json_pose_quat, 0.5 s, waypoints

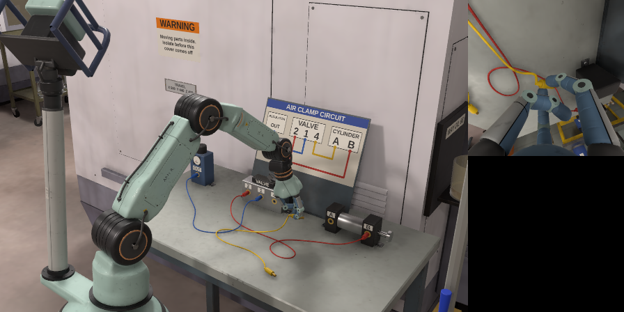R 572 -152 84, 18 -19 -96, 65 -71 26, 19, tips 0 28 101, 12 1 142, -12 0 142. Base. Camera -734 -939 958, 72 57 -40, 62 -78 -1
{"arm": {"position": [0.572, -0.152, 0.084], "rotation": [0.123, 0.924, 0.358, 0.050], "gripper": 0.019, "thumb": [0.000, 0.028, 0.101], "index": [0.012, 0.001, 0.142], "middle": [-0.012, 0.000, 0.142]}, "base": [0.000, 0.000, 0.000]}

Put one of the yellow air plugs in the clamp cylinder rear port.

{"arm": {"position": [0.571, -0.206, 0.075], "rotation": [0.153, 0.786, 0.588, 0.118], "gripper": 0.004, "index": [-0.008, -0.001, 0.130], "middle": [0.008, -0.001, 0.130]}}
